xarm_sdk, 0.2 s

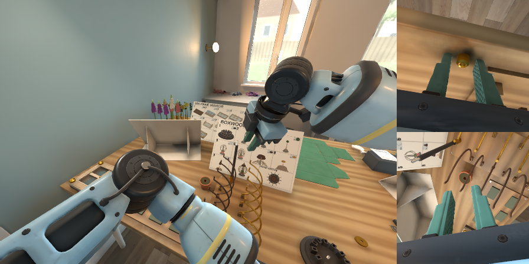R 583 -95 337, 37 12 -92, -88 -26 -39, 24. L 382 -119 7, 40 -11 -91, 27 96 1, 30. Base. Head 8 28. Camera 207 13 563, 88 12 -47, 14 -99 0
right.set_servo_cartesian([583.3, -94.9, 336.7, -157.0, 0.3, -73.2])
right.set_gripper_position(183)
left.set_servo_cartesian([382.4, -118.8, 7.3, 179.6, 24.7, 164.1])
left.set_gripper_position(230)
base.move(0.0, 0.0, 0.0)
head.move(7.9, 27.8)

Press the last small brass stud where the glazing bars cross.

right.set_servo_cartesian([583.4, -94.9, 336.6, -157.0, 0.3, -73.2])
left.set_servo_cartesian([382.4, -118.8, 7.4, 179.7, 24.7, 164.1])
left.set_gripper_position(0)
